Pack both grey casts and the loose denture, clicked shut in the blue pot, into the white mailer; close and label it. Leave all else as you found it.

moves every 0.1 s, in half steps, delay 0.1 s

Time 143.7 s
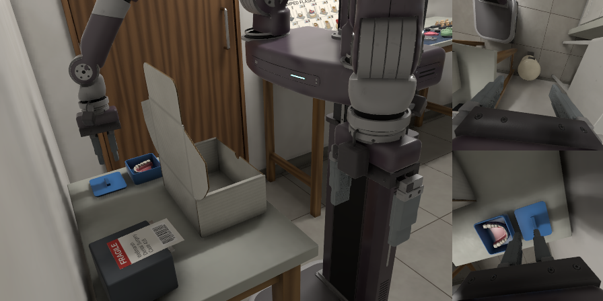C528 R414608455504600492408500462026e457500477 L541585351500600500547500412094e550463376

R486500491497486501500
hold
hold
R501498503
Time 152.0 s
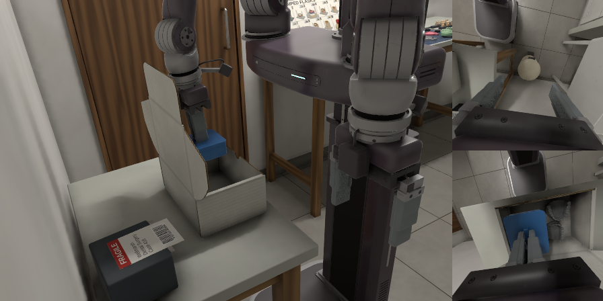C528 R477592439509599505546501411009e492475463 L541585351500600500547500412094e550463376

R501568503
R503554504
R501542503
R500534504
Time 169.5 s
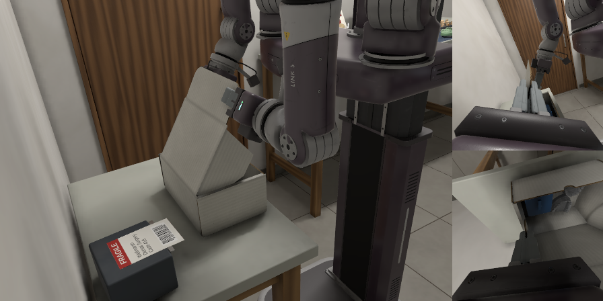C528 R476587454454584470546494411003e508470477 L496558415454500589575553539009e528490369

hold
L501498503499498502497
hold
hold
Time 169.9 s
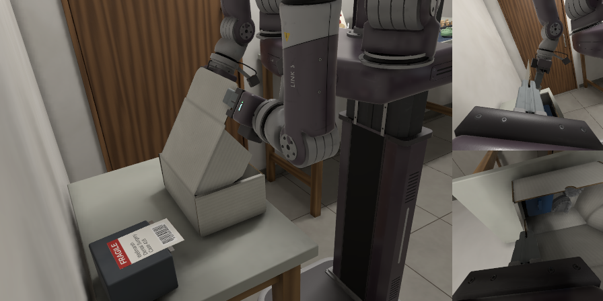C528 R476587454454584470546494411003e508470477 L496558415454500589575553539002e528490369

hold
R502498501497500501513
L499496502500500500505
hold
L501498503500500500500
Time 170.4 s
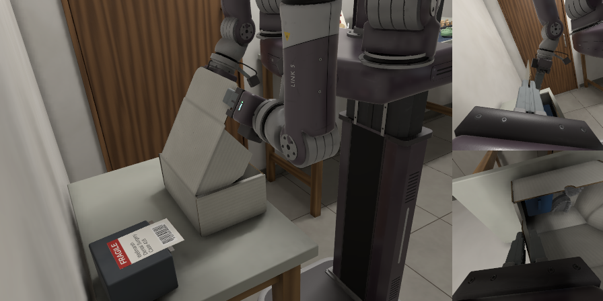C528 R476587454454584470546493411016e508470477 L496558415454500589575553539002e528490369

R505492504
R515476511500498500500
R514466527
R496466556502502501503e497466539 Le502502501
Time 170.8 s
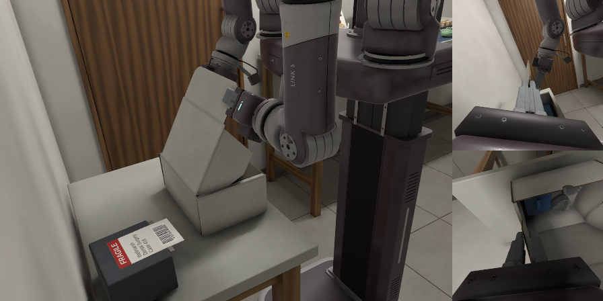C528 R477585454454583469546493412016e509468479 L496558415454500589575553539002e528490369

R476472577507500503509 L505500504498500504500
R466476581516486503500 L510504507491500514500
R471478566523472502511 L516512512484500528500
R486478533529458500500 L524520516475500543500
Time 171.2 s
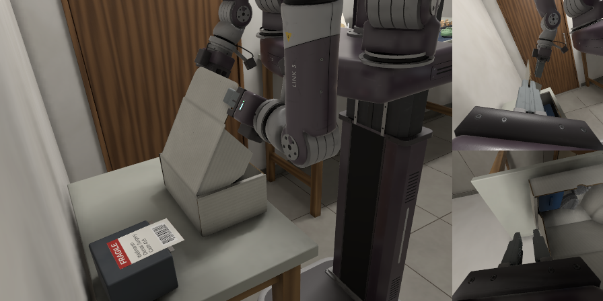C528 R474579468454584472550498413025e508461490 L497559416453500589573557538002e529491369

R501478503532450498510 L530530516467500560500
R509480486533446496500 L532540517459500571500
R510482478531446495510 L530546516456502579500
R512486470528446493500e508492497 L523550513455502580500e498552481
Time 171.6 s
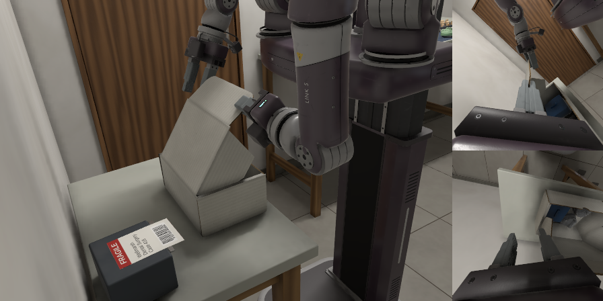C528 R473574471465591477576514437046e511456494 L502565419453500588542588523002e530497366

R513490464525446490510 L517552510454500582500
R514494456523444489500 L512554508454500582500
R518496449520444490510 L505552504455500580500
R522500440519444489500 L498550499453500580500
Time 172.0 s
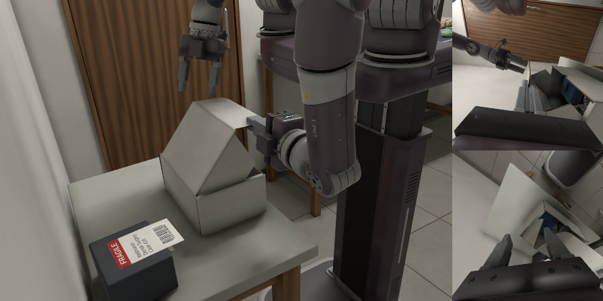C528 R475572464479596484595517475066e511454491 L506576421454499589484598493002e530508363

R523502429519444487510 L493544497457498575500
R525504421518444486500 L489530495463498564500
R525510415518444486508 L487518494471498551500
R524520418515448487500 L489510495481500535500
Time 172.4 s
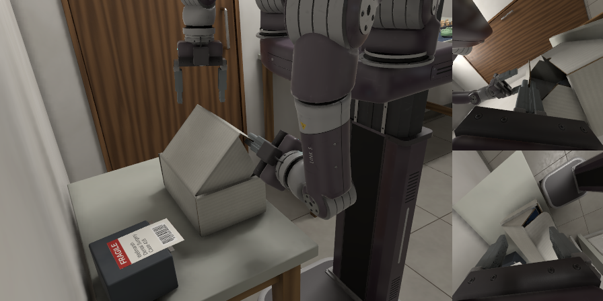C528 R479572449493600493598508518086e508456480 L505585420454500589437570467002e529517364

R521534433511458490497 L493506497487500523500
R513548464505478494500
R506556492499494497496 L501498503498498504500
R503550504 L501498503
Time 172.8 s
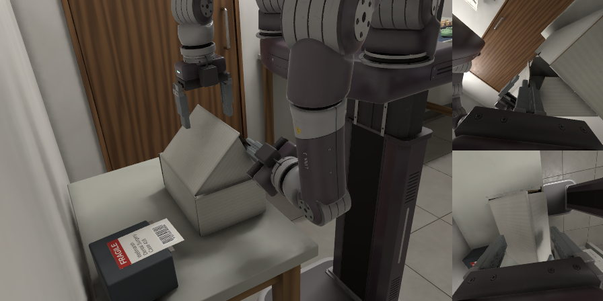C528 R483579435502600502589498546091e504465466 L503587419454500589425554461002e528518364

R501536503
R501518503
hold
R501500503499500502497
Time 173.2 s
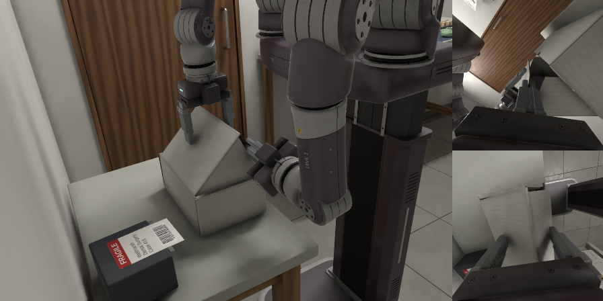C528 R483587435502600501589498546087e502470463 L503587419453500588426554460002e528518364

hold
R499500502
hold
R499500502500500500496
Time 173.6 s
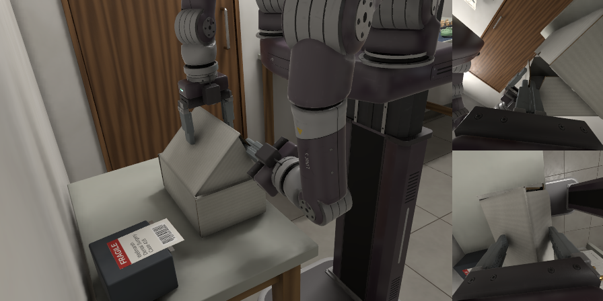C528 R483587435502600501589498546085e502470463 L503587419453500588426554460002e528518364

R499500502499500502500
R501500503496502503496 L503498504500502500511
hold
R501502503499500502496
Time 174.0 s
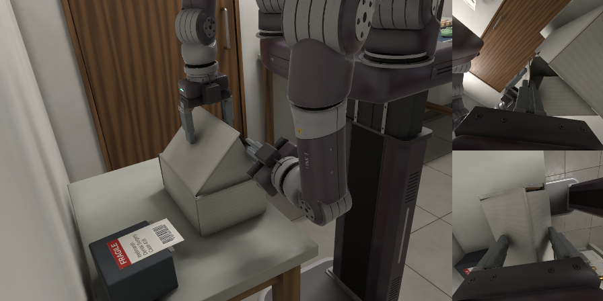C528 R483587435501600500589499546082e502469463 L503587419453500588425553460006e528518364

hold
L501498503500500500507
L510496494
L520494481501500498500
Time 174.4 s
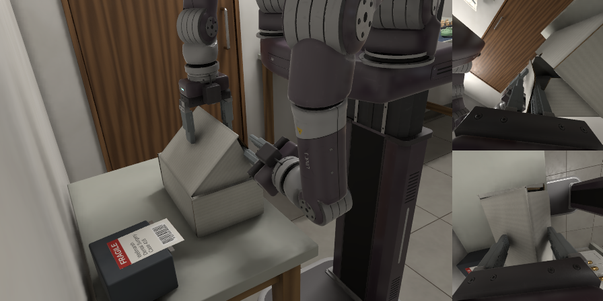C528 R483587435500600500589500546079e502469463 L503587419454500589425553461020e528518364

L526496455501498494500
L525500434501498485496
L502504436499494471500
R501500503500500500497 L471508453498490457500
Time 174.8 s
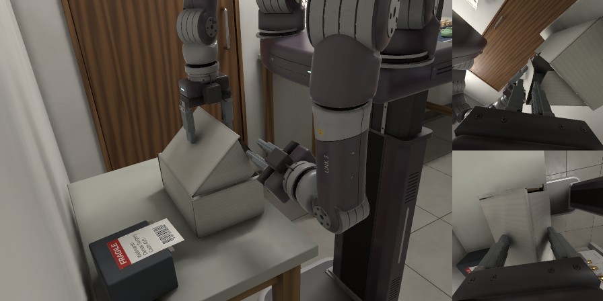C528 R483587435500600500589500546079e502469463 L507586410452502588428557460017e536517359

R501500503501500498509 L452512466497488450500
R500500504 L449512473498488448496
L455510478499488455500
R501500503500500500497 L477504489498494477500
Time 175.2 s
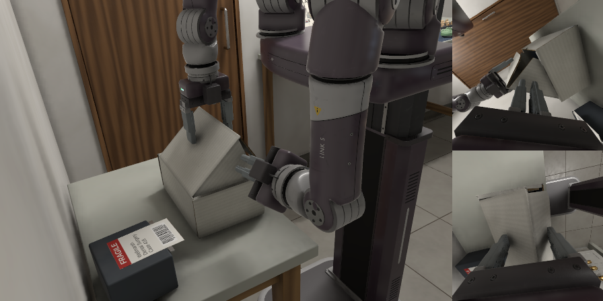C528 R483587435500600500589499546079e502469463 L499589402450520584455577454012e534509360

hold
R501500503500500500490
L501498503
R501498503500500500508 L501498503
